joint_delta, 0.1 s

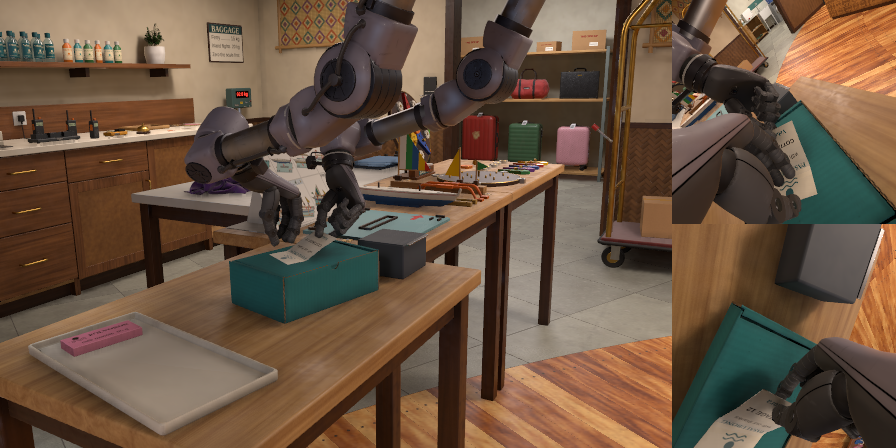R joints 18 -6 53 -162 89 -66, 428 1 118, 3 83 -56, -53 -46 -71, 0, tips 15 44 123, 21 56 124, 5 44 66, -12 42 59, -27 39 53. L joints 17 3 56 -140 83 71, 441 101 131, 0 -1 -100, 15 99 -1, 16, tips 15 -31 124, 22 -62 125, 5 -63 125, -12 -63 122, -32 -64 109. Torso joints 702. Base. Camera -304 938 406, 58 -78 -22, -81 -59 -2

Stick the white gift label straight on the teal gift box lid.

R518501452498477479501t501501500i500499500m500500499r500500500l500500500 L503488477492480492501t500501500i500500500m500500500r500500500l500500500 B500500500
